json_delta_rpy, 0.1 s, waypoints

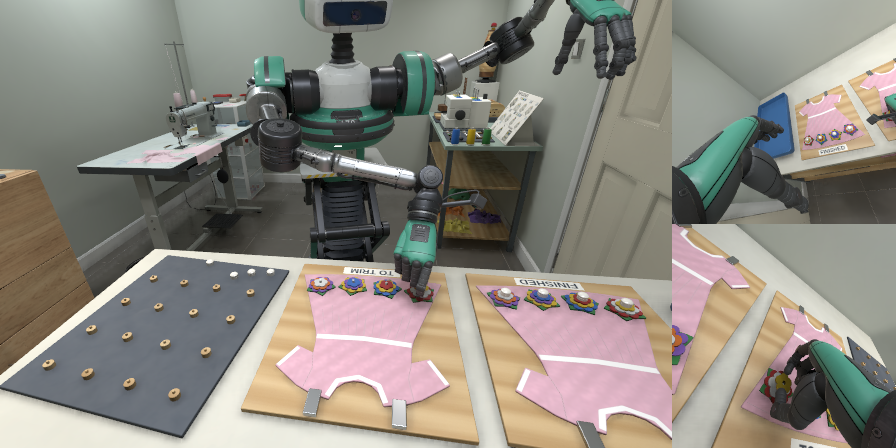R 555 77 829, 3 -1 -100, 89 -45 3, 12, tips 17 27 107, 18 64 108, 7 44 65, -10 42 58, -22 41 53. L 446 396 1220, 0 0 -100, -100 0 0, 96, tips 15 12 123, 21 -106 124, 4 -106 125, -13 -107 122, -28 -104 102. Base. Camera 1083 -152 1264, -89 10 -45, 13 99 -3

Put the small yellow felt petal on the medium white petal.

{"right": {"position": {"x": 0.1, "y": -2.1, "z": -4.3}, "rotation": {"roll": 0.1, "pitch": 0.0, "yaw": 0.1}, "grip": 0.00, "thumb": {"thumb_x": -0.5, "thumb_y": 2.9, "thumb_z": -1.7}, "index": {"index_x": 0.8, "index_y": -5.4, "index_z": -2.2}, "middle": {"middle_x": 0.0, "middle_y": 0.1, "middle_z": 0.0}, "ring": {"ring_x": -0.3, "ring_y": 0.2, "ring_z": -0.2}, "little": {"little_x": 0.5, "little_y": 0.0, "little_z": -0.1}}, "left": {"position": {"x": 0.1, "y": -0.4, "z": -0.4}, "rotation": {"roll": 0.0, "pitch": 0.1, "yaw": 0.1}}, "base": {"forward": 0.3, "left": 0.5, "turn_left": 0.0}}
